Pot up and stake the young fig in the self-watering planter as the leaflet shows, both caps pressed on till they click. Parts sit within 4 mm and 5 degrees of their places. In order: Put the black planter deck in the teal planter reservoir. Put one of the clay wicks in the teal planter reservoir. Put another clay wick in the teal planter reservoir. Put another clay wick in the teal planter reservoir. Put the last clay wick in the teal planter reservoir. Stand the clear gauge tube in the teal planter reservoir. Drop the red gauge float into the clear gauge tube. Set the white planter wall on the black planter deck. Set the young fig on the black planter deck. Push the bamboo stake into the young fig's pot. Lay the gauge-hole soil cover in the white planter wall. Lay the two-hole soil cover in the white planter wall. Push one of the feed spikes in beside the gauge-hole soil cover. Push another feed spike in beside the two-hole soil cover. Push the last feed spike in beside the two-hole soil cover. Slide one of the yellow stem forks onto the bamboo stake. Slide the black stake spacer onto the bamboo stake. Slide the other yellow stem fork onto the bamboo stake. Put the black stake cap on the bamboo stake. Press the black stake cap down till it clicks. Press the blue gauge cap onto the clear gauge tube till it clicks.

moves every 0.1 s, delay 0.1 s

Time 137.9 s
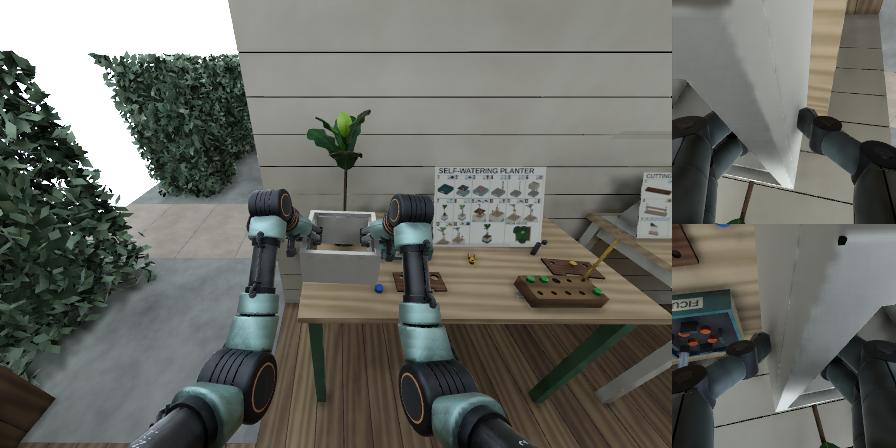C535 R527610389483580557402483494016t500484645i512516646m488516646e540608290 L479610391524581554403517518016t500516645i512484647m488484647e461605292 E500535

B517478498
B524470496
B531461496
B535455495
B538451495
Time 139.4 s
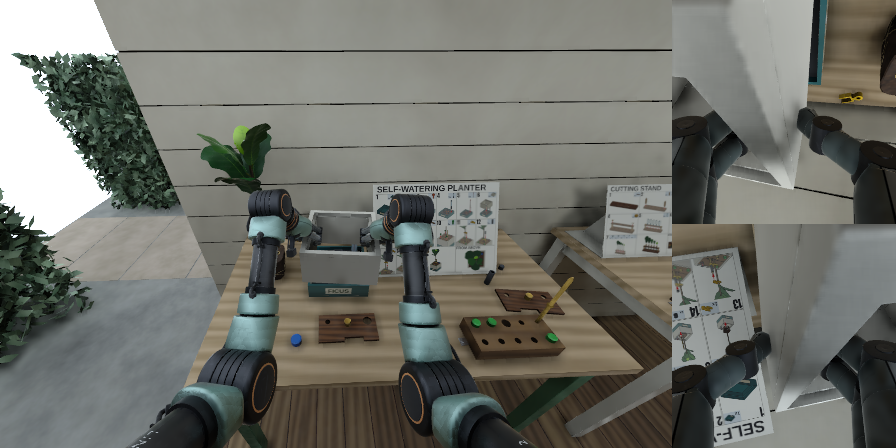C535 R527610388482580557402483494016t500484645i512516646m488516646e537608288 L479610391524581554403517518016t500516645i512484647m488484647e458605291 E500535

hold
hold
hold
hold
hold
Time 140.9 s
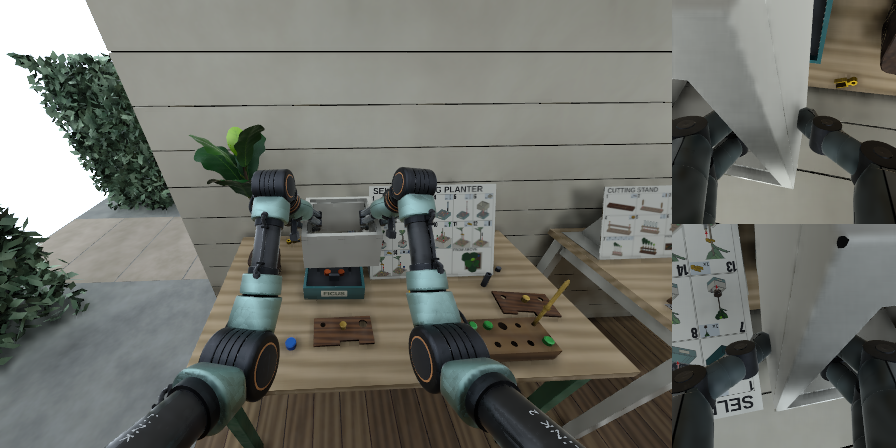C535 R526599399477580555403483483015t500484645i512516646m488516646e544598299 L478598396518581556402517507016t500516645i512484647m488484647e461598297 E500535

R490475523501501500500 L489476524501501500500
R492486518501503500500 L491486524500504500500
R494497512501505500500 L493497521500505500500
R496508507501504500500 L496508515501504499500
R498517503501503500500 L498517508501503499500
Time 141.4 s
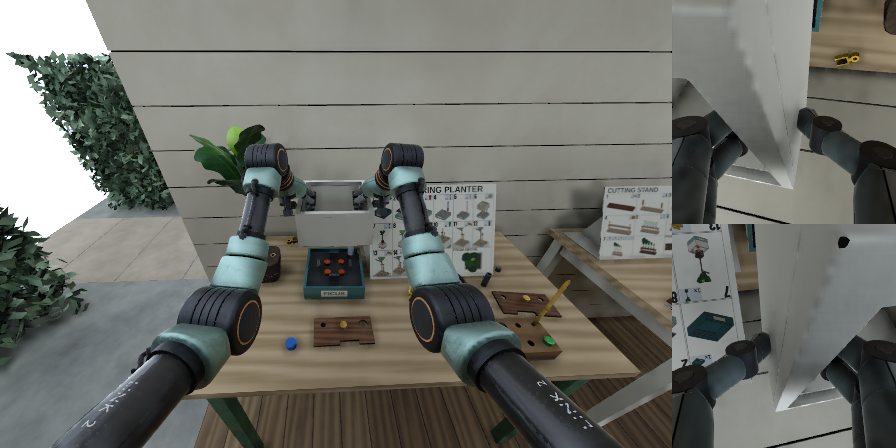C535 R522591410479580556402484487015t500484645i512516646m488516646e544582307 L474591409520581555402517510016t500516645i512484647m488484647e455583306 E500535

R500527500 L499528502
R500534499 L500534499
R501541498 L500541497
R501544498 L500543498
R501541498 L500542498
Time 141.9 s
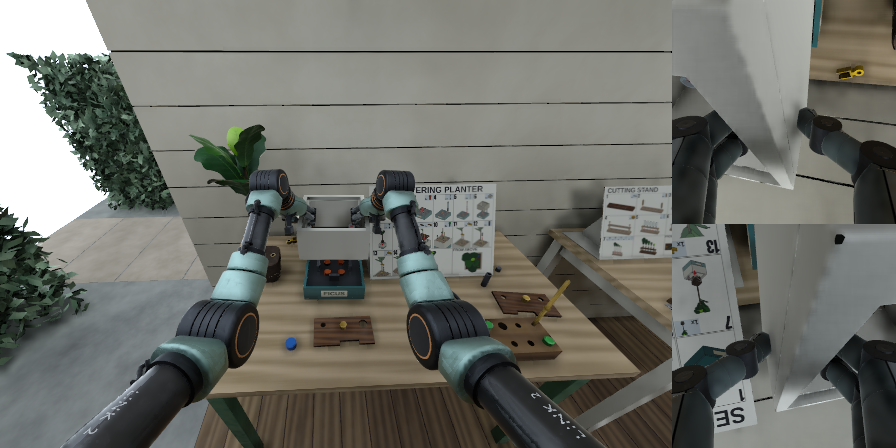C535 R522609411480580557402484488015t500484645i512516646m488516646e543589304 L474609410522580555402518512016t500516645i512484647m488484647e453589304 E500535

R500538498 L500538498
R500533497 L500533497
R500526498 L500526498
R500519498 L500520498
R500515498t500520491i500483493m500482492 L500515498
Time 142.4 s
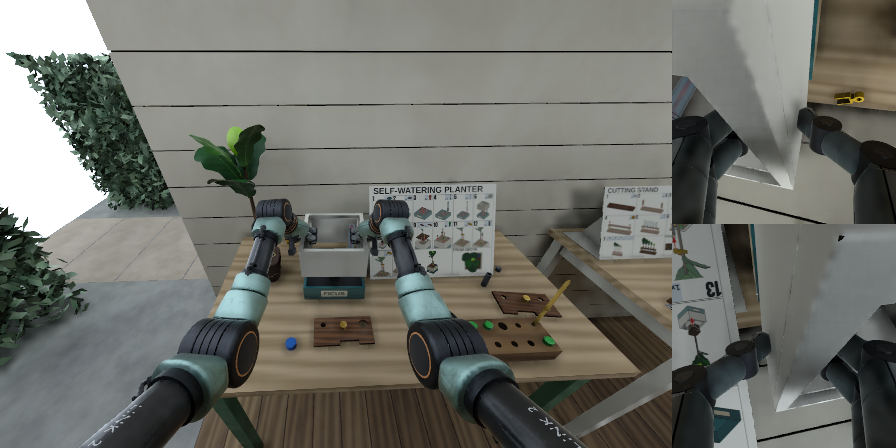C535 R522626411480580557402484488015t500484645i512516646m488516646e543596300 L474627410522580556402518512016t500516645i512484647m488484647e453596300 E500535

R500513498 L500512498
R500512498 L500512497
R500507498 L500507498
L500501498
hold
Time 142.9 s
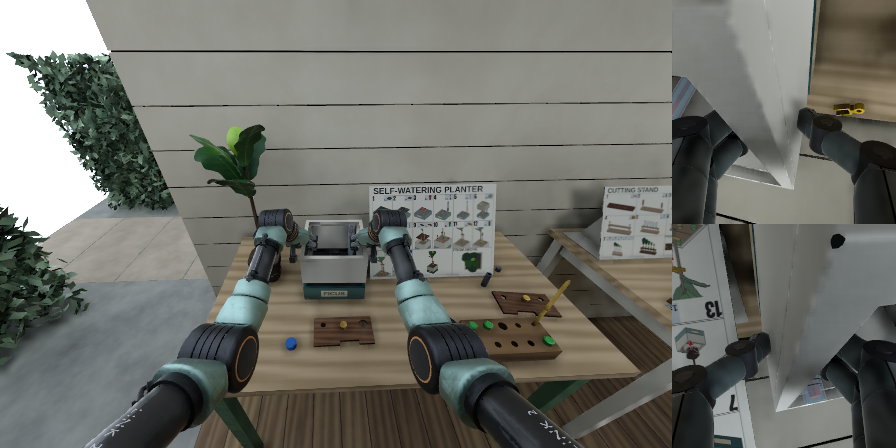C535 R522632411480580557402484488016t500484645i512516646m488516646e544598299 L474633410522580556402518512016t500516645i512484647m488484647e453598299 E500535

hold
Lt500478490i500520491m500519492
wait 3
R500498497
hold
R500499498
hold
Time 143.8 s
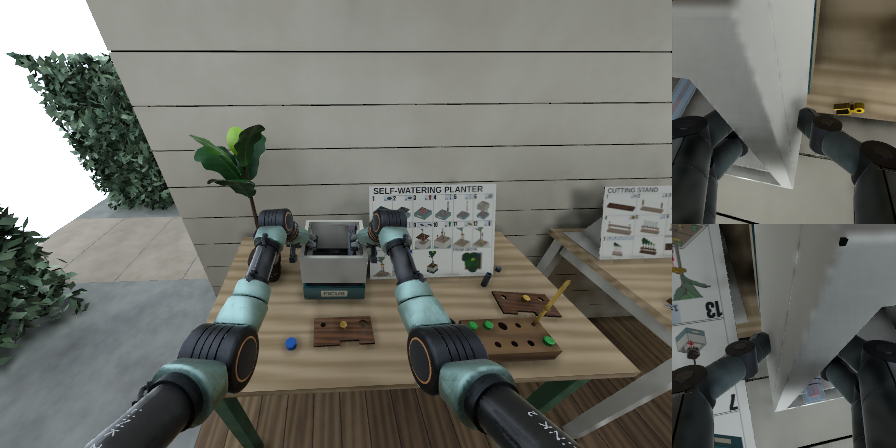C535 R522632410480580557402484488016t500484645i512516646m488516646e544598299 L474632410522580556402518512016t500517645i512484647m488484647e453598299 E500535

R501500499500500501500 L500500499500500501500
R501503499498499502500 L500501499499500502500
R501505500498499503500 L500501499498500502500
R501504500498499502500 L500501498498500502500
R501503499499500501500 L500501498
R501502498500500501500 L500502498
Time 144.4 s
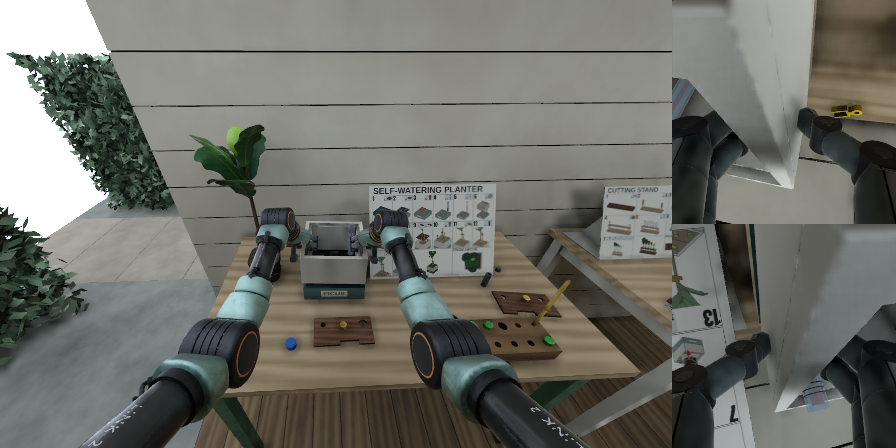C535 R522635411477581554403481488016t500484645i512516646m488516646e545596300 L474633410519582554402515512016t500517645i512484647m488484647e453596300 E500535

R500504498 L500502498500500500500
R501503499 L500502499
R502501500 L501501500
R503500501 L502500501
L502500500
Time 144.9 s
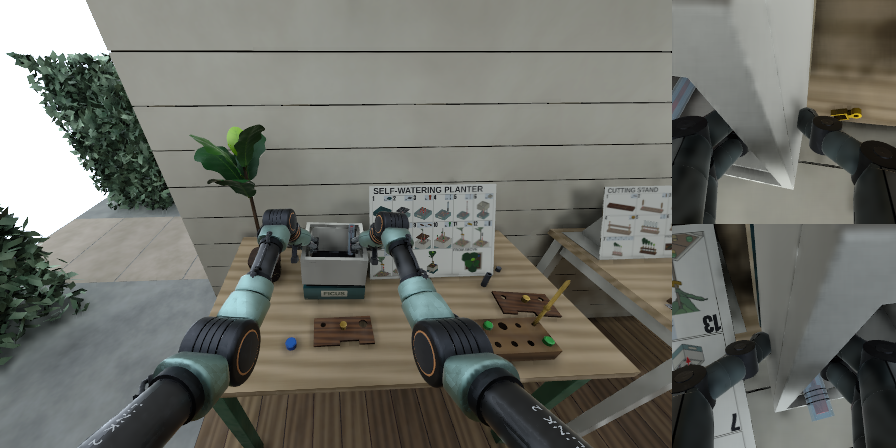C535 R522636411477581554403480488016t500484645i512516646m488516646e545596301 L474635411519583553402515512016t500517645i512484647m488484647e453596301 E500535

R501500499501500500500 L501501499501500499500
R500501497501500499500 L499503497
R499502497502500498500 L498505497502500498500
R498502497 L498506497
R498503496502500499500 L498505496502500498500
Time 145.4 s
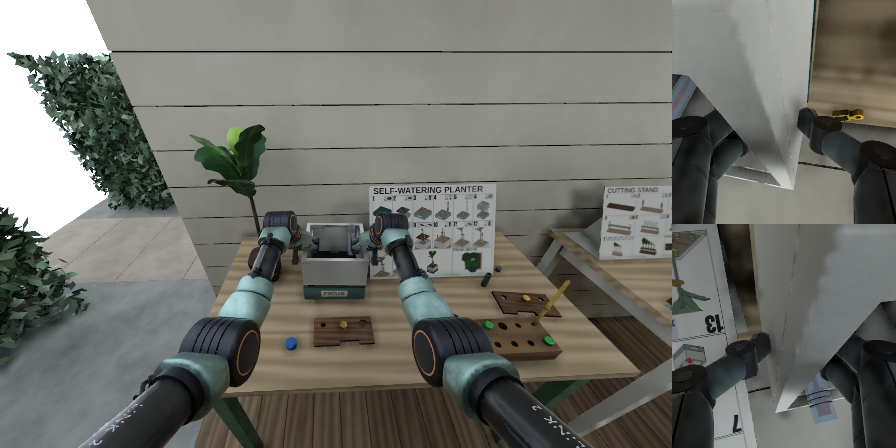C535 R522637412478581555402482488016t500484645i512516646m488516646e545596300 L475636411520582554402516512016t500517645i512484647m488484647e453596300 E500535

R499502496 L498503496
R499503496 L499504496
R500501498 L499501498
hold
L500499499
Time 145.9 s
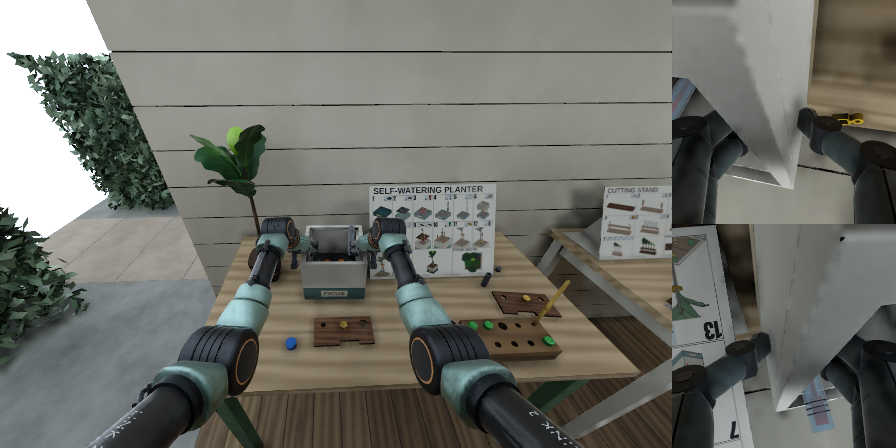C535 R522639411479580556402483488016t500484645i512516646m488516646e544598299 L474639410521580556402517512016t500517645i512484647m488484647e453599299 E500535

hold
hold
R500500498500500500500t500510496i500491497m500490496 L500500498t500488496i500510496m500510496
Rt500501500i500499500m500499500 L500500499t500499500i500501500m500501500
Rt500499500i500501500m500501500 Lt500501500i500499500m500499500
R500499499t500498500i500503500m500503500 L500499499t500503500i500498500m500498500
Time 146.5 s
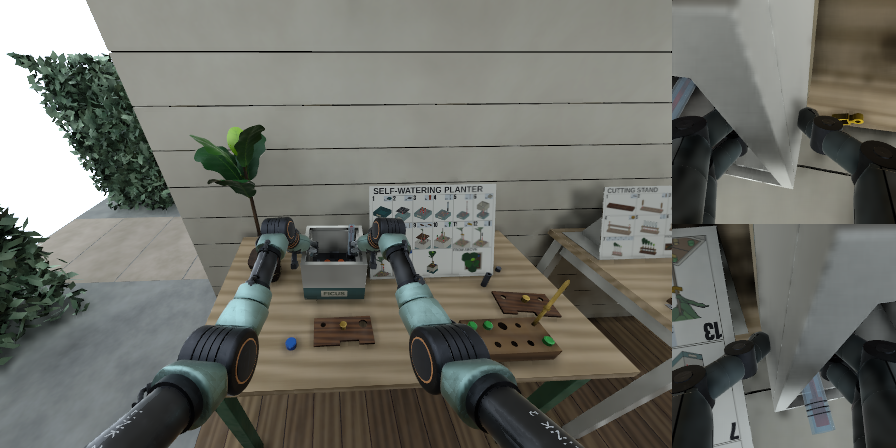C535 R522639411479580556402483488018t500482645i512517647m488517647e544598299 L474639411521580556402517512018t500518646i512483647m488483647e452599299 E500535

R500493499t500497499i500504499m500504499 L500493499t500503499i500497499m500497499
R500486498t500492500i500508500m500508500 L500486498t500508499i500492499m500492499
R499482498t500490500i500509500m500509500 L500482498t500510500i500489500m500489500
R499482498 L500481498i500491500m500492500
R500479499i500504500m500504500 L500477499i500495500
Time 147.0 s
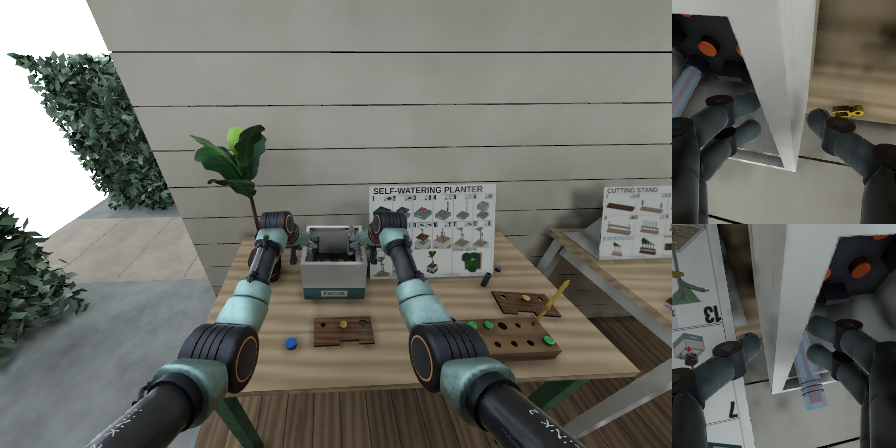C535 R522633411479580556402483488036t500473645i512526646m488526646e544597300 L474633411521580556402517512037t500527645i512474647m488474646e453598300 E500535

R500478499m500502500 L501475499499498500500
R500480499498503500500 L501474498498494499500m500499500
R500485498495507500500 L501476496497490498500
R501487496493511501500 L500482495497487497500
R503485494493514502500 L500487493497485496500
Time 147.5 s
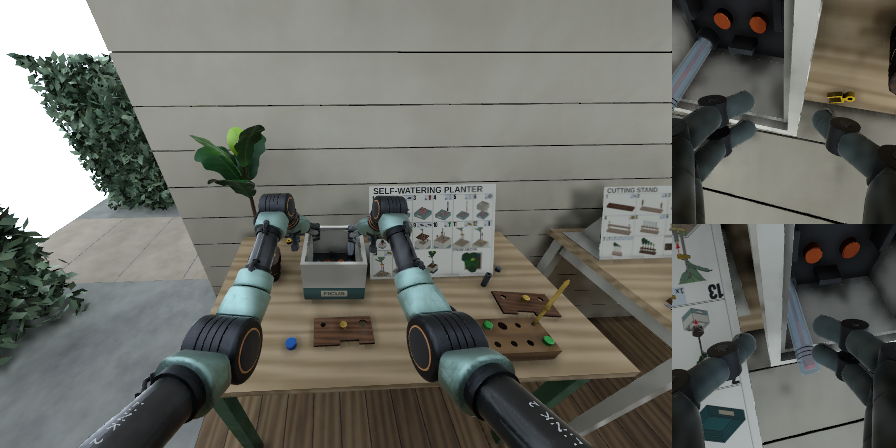C535 R522623411482582554402482495041t500470645i512528646m488529646e543593302 L474621410517582555402520501042t500530646i512471647m488471646e454595301 E500535

R505483492494516503500 L500491491498483494500
R506482490495517505500 L500494489498482493500
R506485488496517507500 L499498488497482493500
R506486487497516508500 L498500488497483492500
R506488487497515510500 L497501487497483491500
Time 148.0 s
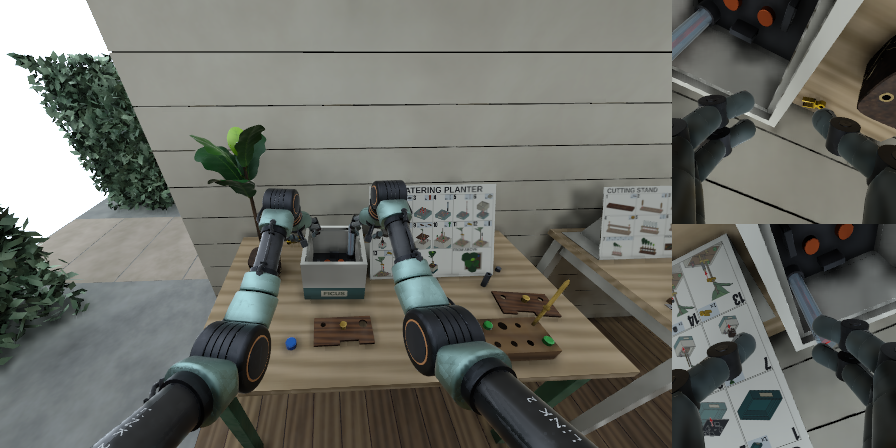C535 R525615406490586550407474525041t500470645i512528646m488529646e541591303 L473617405509583555409530471042t500530646i512471647m488471646e458597299 E500535

R506490488498514512500 L497502486496483491500
R507491489498513514500 L496503485496483490500
R506493489498512515500 L496504484496484490500
R505493490498511516500 L495504483496485489500
R504495491498509516500 L494505483496485489500
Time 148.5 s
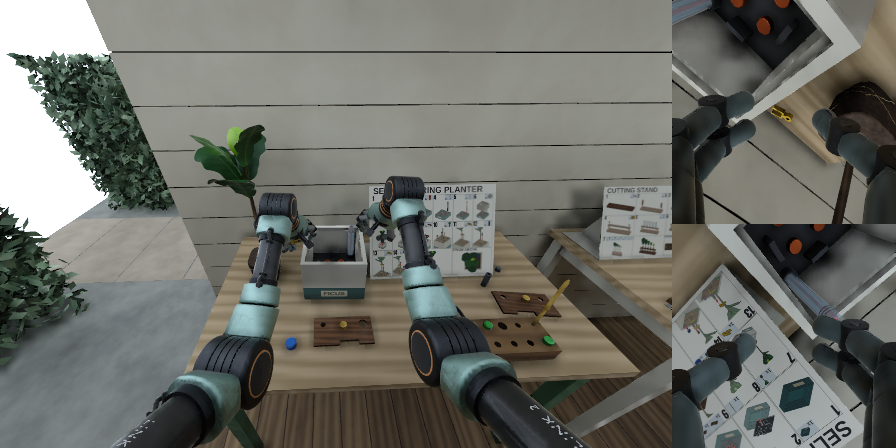C535 R527610401481585550424456547041t500470645i512528646m488529646e544595301 L471618398508585552429542444042t500530646i512471647m488471646e459601296 E500535

R504496492497508517500 L493506483496485488500
R503497493497508517500 L493506482496486488500
R503498494497507517500 L493506481495486488500
R502498494497506518500 L493507480495486488500
R502499495497506518500 L492507479495486487500
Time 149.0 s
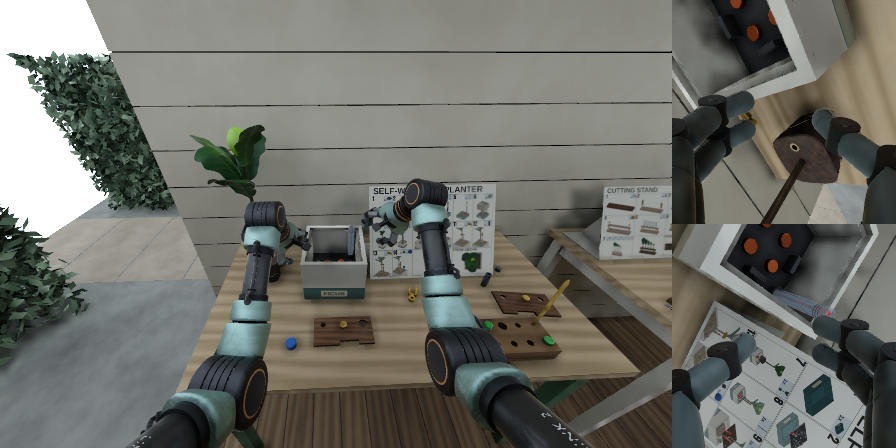C535 R529608397463579549448439559041t500470645i512528646m488529646e551600299 L468621389514586548457549425042t500530646i512471647m488471646e457608291 E500535

R502500496497506518500 L492508478495486487500
R501500496497505518500 L491508477496486487500
R501500496497505519500 L491509476496487487500
R501500497497505519500 L490509475496487487500
R500502498496505518500 L490509474495487486500
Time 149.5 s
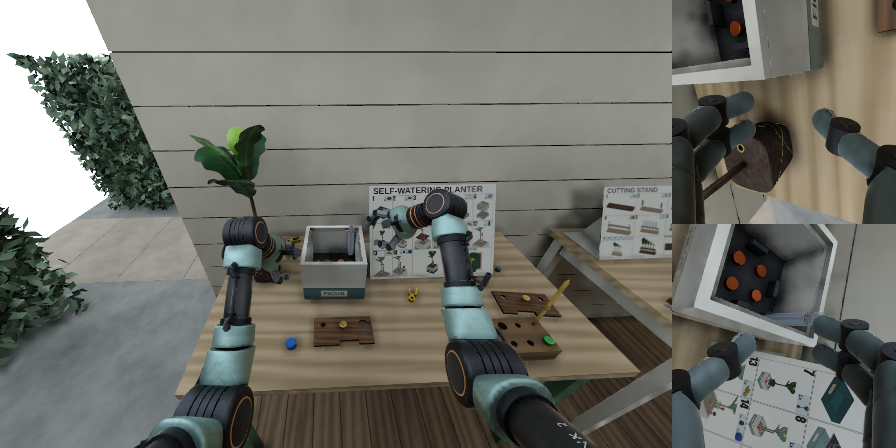C535 R529607396444566550477430567041t500470645i512528646m488529646e560605296 L464625378522586546488549414042t500530646i512471647m488471646e451616284 E500535

R500502498496505518500 L490510473495487486500
R500502499496505518500 L489511472496487487500
R499502499496505518500 L489511470496486487500
R499502499496506518500 L488512469496486486500
R499503499496506518500 L488513469497486487500
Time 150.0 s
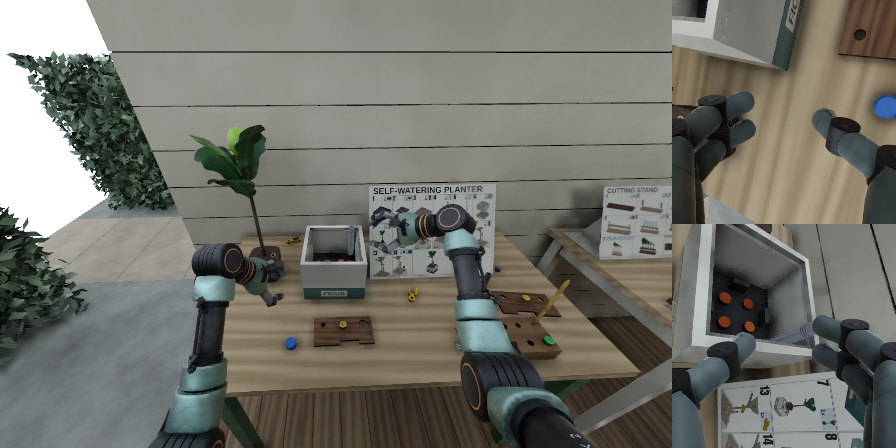C535 R528607396430550551506432573041t500470645i512528646m488529646e566609293 L459630363531583547522542412042t500530646i512471647m488471646e441626272 E500535

R499503501496506518500 L487514467497486487500
R499503501496507517500 L488513466497486488500
R498503501496507517500 L488515464497485488500
R498503501496508517500 L488516462497485488500
R498502502496509516500 L487517460498484489500
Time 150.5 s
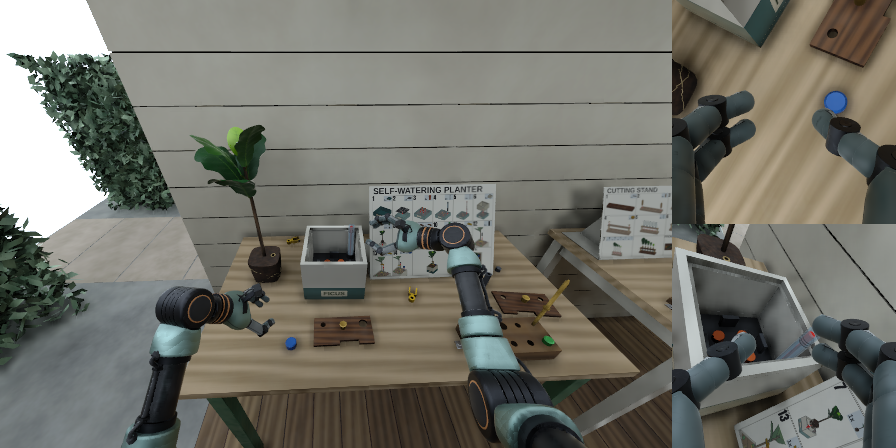C535 R528608397424531557535445576041t500470645i512528646m488529646e568613288 L452637346536578551552529420042t500530646i512471647m488471646e426633251 E500535

R497502502496509516500 L487518458498484490500
R497503502496509516500 L488518457499483491500
R498503503495511515500 L489520455500483492500
R498502503495511514500 L489521455500483493500
R498502503495512514500 L489522453501482493500
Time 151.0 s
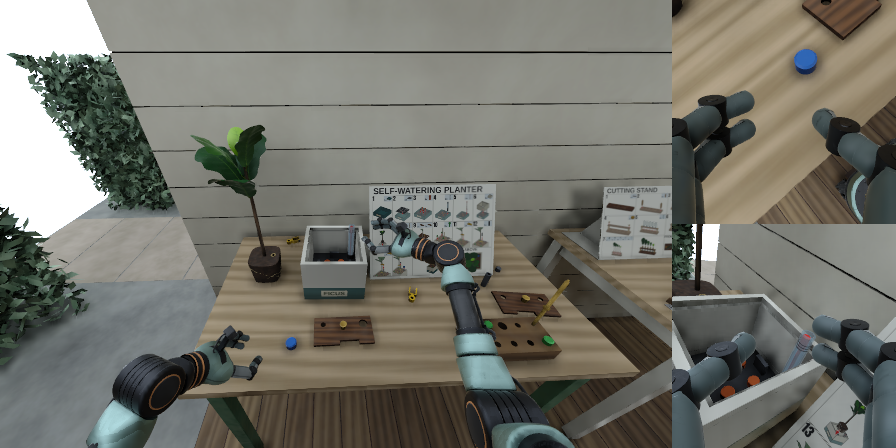C535 R527609399429515569561465571041t500470645i512528646m488529646e566618282 L446646324532573560578516439042t500530646i512471647m488471646e407627219 E500535

R498503504495513514500 L490522453503481494500
R498502505495514513500 L491522454504482496500
R498501505496514512500 L492522456504483497500
R499502505496515510500 L494520463504485498500
R499501506496515509500 L495518469504486499500
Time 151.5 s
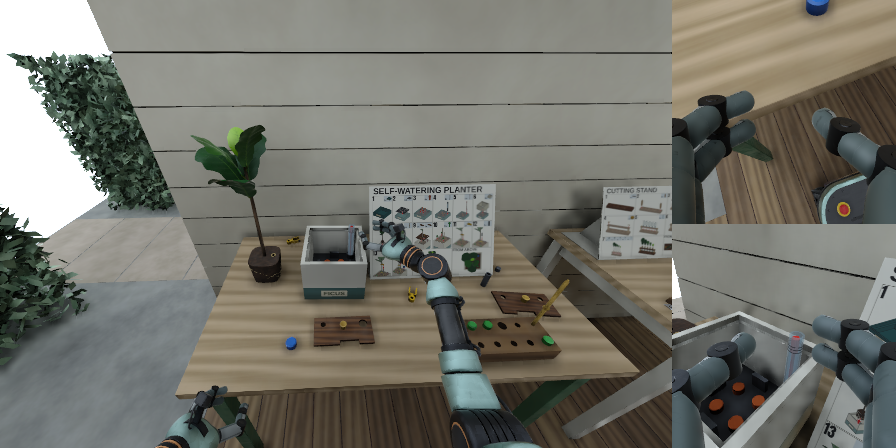C535 R526610402444507583582488556041t500470645i512528646m488529646e559623277 L440657301517567572594511468042t500530646i512471647m488471646e407612186 E500535

R499501506498514508500 L496514476504489499500
R499501507499512506500 L498510482504492499500
R499502507500510505500 L499506490
R500501505502508503500 L500503497501498500500
R500501503502505502500
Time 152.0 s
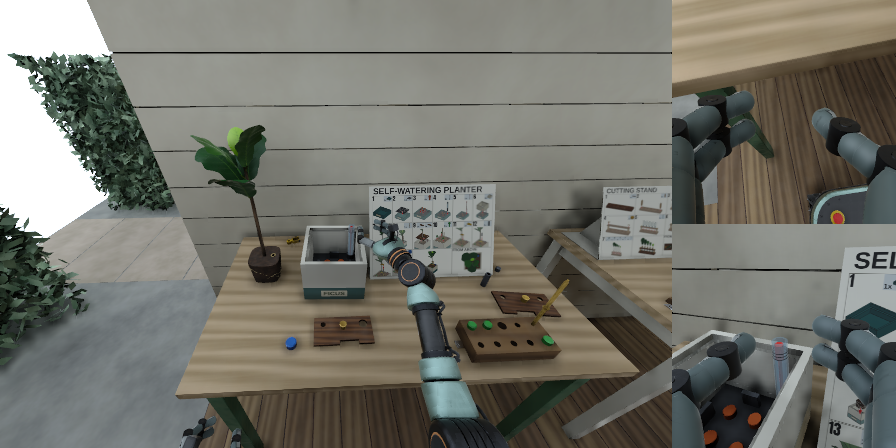C535 R526610406463503593593500537041t500470645i512528646m488529646e550624275 L439662292507563578598511483042t500530646i512471647m488471646e425604171 E500535

L500501500
hold
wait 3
L500501500
R501502500
L500502500
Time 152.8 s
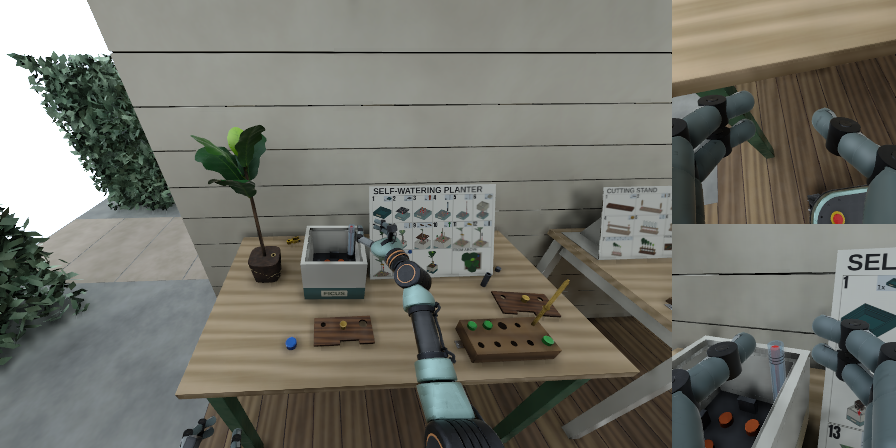C535 R526610407466502594594500534041t500470645i512528646m488529646e549624274 L439662292506563578598511483042t500530646i512471647m488471646e425605171 E500535

hold
hold
hold
B500504502
B500514510
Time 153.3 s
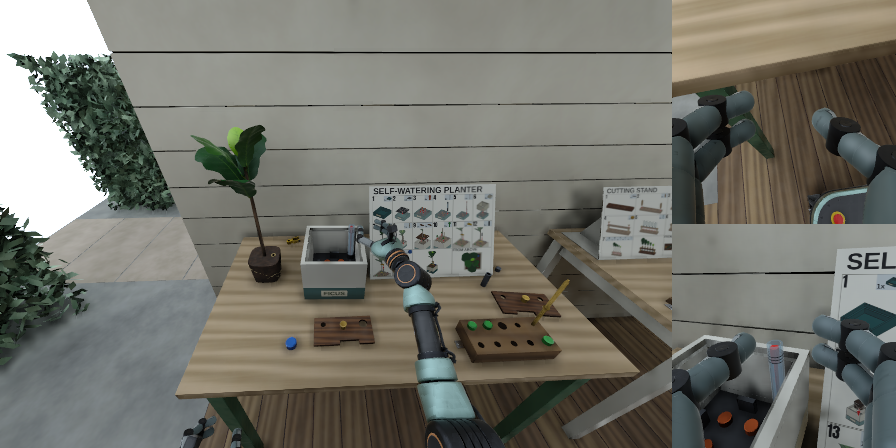C535 R526610407466502594594500534041t500470645i512528646m488529646e549624274 L439662292506563578598511483042t500530646i512471647m488471646e425605171 E500535

B500530521
R495500499 B499544531
B499555538
B499559541
B499560542
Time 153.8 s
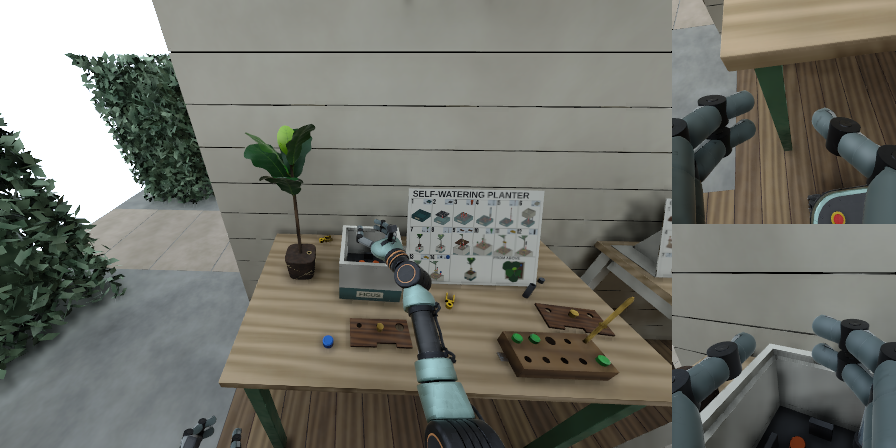C535 R526610407465502594594500535041t500470645i512528646m488529646e553624273 L439663292506563578598511483042t500530646i512471647m488471646e428605172 E500535

B498555539
B498545532
L502500499500500500500 B499532523
B500516512
hold
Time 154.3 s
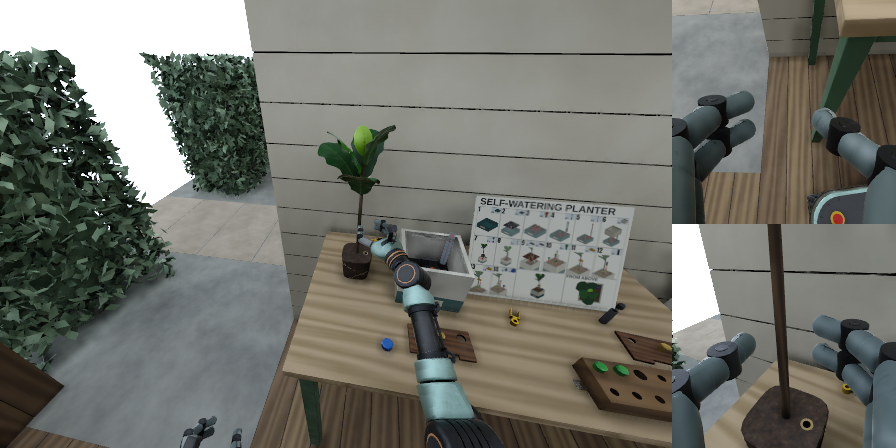C535 R527610407466502594594500534041t500470645i512528646m488529646e552624274 L440663293507563578598510483042t500530646i512471647m488471646e428605172 E500535

hold
hold
hold
hold
hold
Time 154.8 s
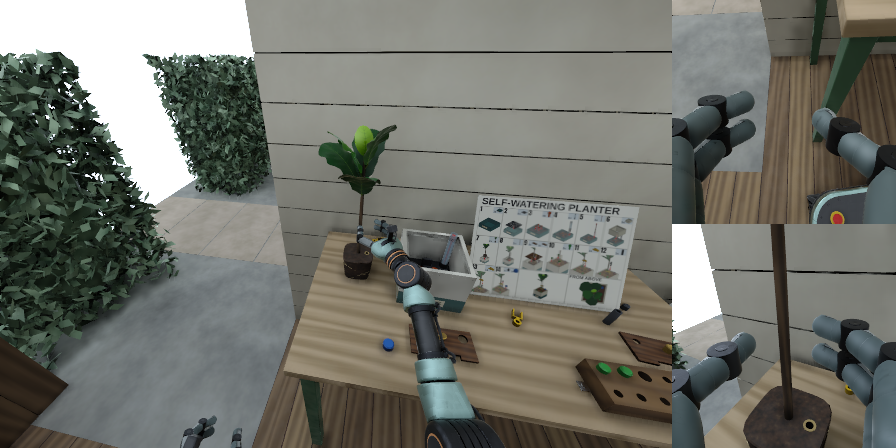C535 R526610407466502594594500535041t500470645i512528646m488529646e549624274 L439662292506563578598511483042t500530646i512471647m488471646e426605171 E500535

hold
R498509498t500501500i500499500m500499500
R495518497500499499500t500504500i500495500m500495500
R496524494
R501524491500499499500t500505499i500496499m500496499
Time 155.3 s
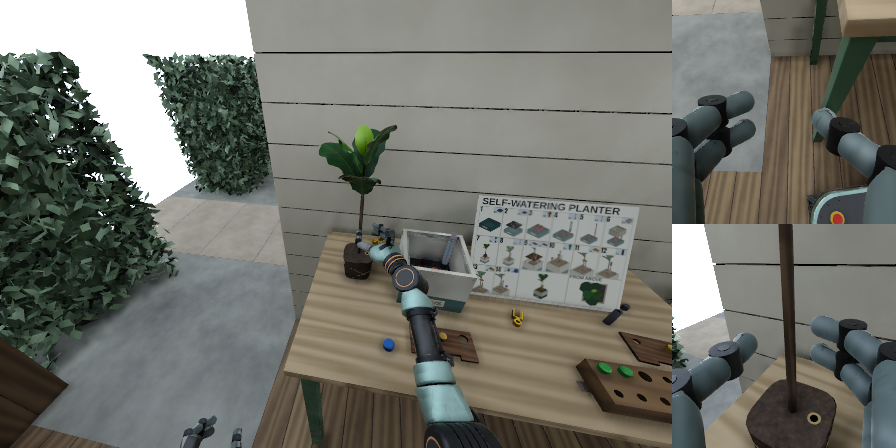C535 R525615406465502594594499535036t500473645i512526646m488526646e548624273 L439662292506563578598511483042t500530646i512471647m488471646e426605171 E500535

R505523491t500502500i500499500m500499500
R507518495500501501500t500505499i500496499m500496499
R504512503t500499501i500501501m500501501
R501509509t500504499i500496499m500496499
R498505513t500498501i500501501m500501501
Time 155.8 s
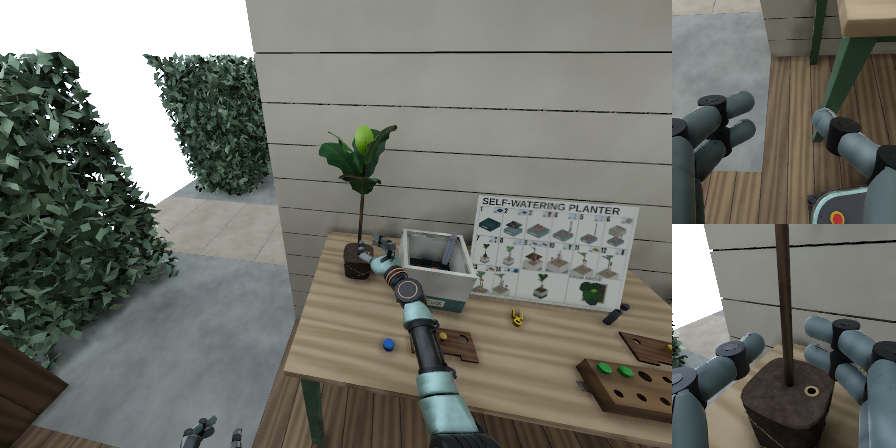C535 R526624405465502594594500535029t500477645i512523646m488523646e550626270 L439662293506563578598511483042t500530646i512471647m488471646e425605171 E500535

R497502513
R497500508i500502501
Rm500501500
hold
hold
R497501506
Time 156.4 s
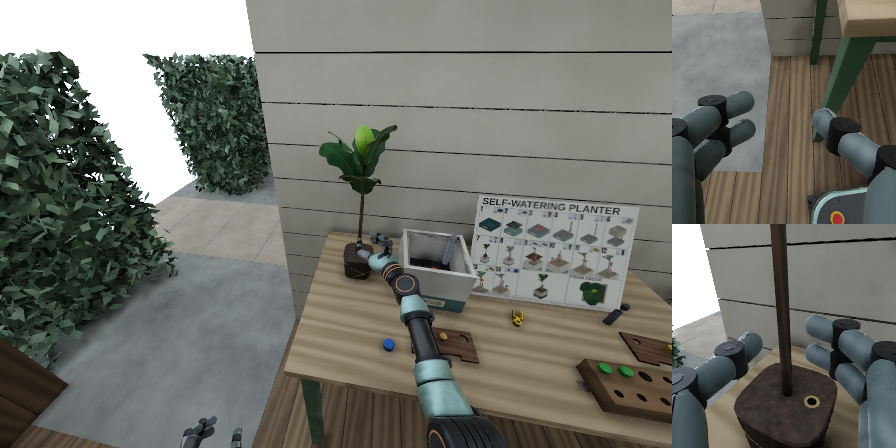C535 R525624409465502594594500535031t500475646i512523647m488524647e550624275 L439662292506563578598511483042t500530646i512471647m488471646e425605171 E500535

R493501514501500501500
R491500519
R492502519
R494501516
R496501512
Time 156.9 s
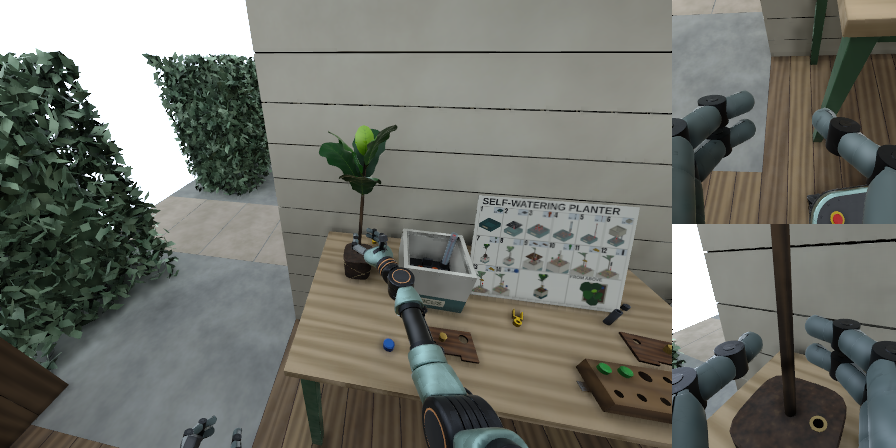C535 R522624416465501594594500535031t500475646i512523647m488524647e549618282 L439662292506563578598511483042t500530646i512471647m488471646e426605171 E500535

R498500507
R499501502
hold
hold
Rt500504500i500495500m500496500
Rt500505500m500495500
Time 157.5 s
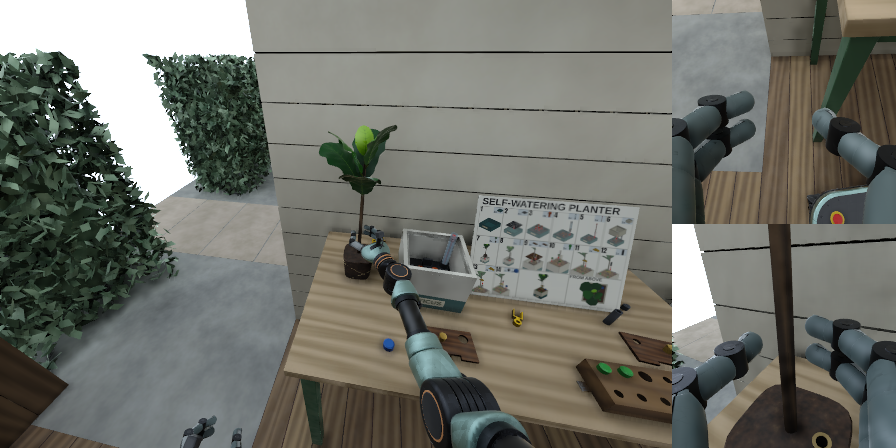C535 R521624420465501594594500535031t500475646i512523647m488524647e548615286 L439662292506563578598511483042t500530646i512471647m488471646e425605171 E500535

Rt500505500i500494500m500495500
Rt500505500i500494500m500495500
Rt500505500i500495500m500495500
Rt500505500i500494500m500495500
Rt500505500i500494500m500495500
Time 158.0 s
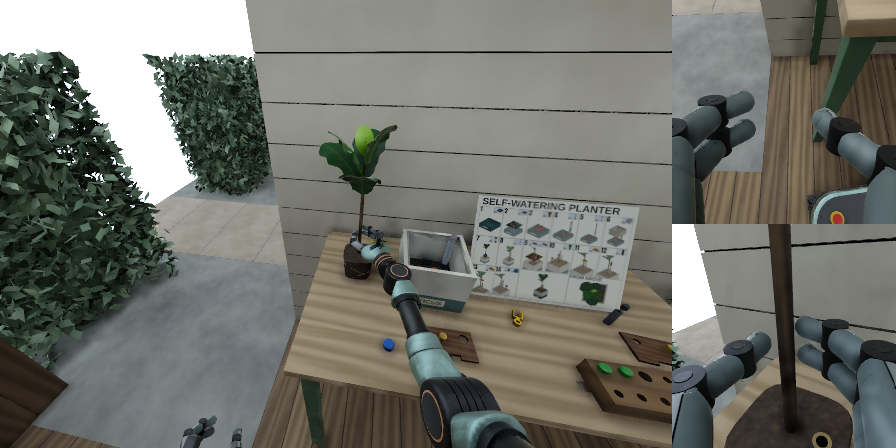C535 R521624419465501594594500535016t500483646i512516647m488517647e548615286 L439662292506563578598511483042t500530646i512471647m488471646e425605171 E500535

Rt500505500i500499500m500495500
Rt500505500m500495500
Rt500505498i500494498m500496499
Rt500513493i500486494m500490495
Rt500520488i500480491m500483491
Rt500521488i500480491m500482491
